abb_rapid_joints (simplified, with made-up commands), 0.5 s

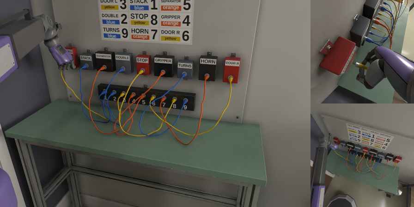R joints -37 93 275 -16 -83 124, 732 468 1013, 22 51 -83, 22 -86 -47, 0, tips 18 36 104, 19 59 104, 7 33 70, -8 29 64, -17 31 56. Torso joints 684. Base. Camera -23 -525 1367, 76 49 -42, 53 -85 -1
MoveAbsJ [-37.4,93.4,275.0,-15.6,-83.0,124.3], v10, fine, tool0;
g_MoveTo 0.0;
Set_thumb [17.6,35.7,104.1];
Set_index [19.3,58.9,103.5];
Set_middle [6.7,32.6,69.8];
Set_ring [-8.1,28.8,63.8];
Set_little [-17.0,31.2,56.2];
Set_torso [684.2];
Set_base [0.0,0.0,0.0];

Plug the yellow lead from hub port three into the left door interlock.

MoveAbsJ [-37.3,93.3,282.6,-15.9,-83.0,124.8], v80, fine, tool0;
Set_thumb [19.2,44.2,99.2];
Set_index [20.8,49.4,98.0];
Set_middle [6.7,32.7,69.7];
Set_ring [-7.8,29.0,62.2];
Set_little [-16.5,31.2,56.8];
Set_base [0.0,0.1,0.0];
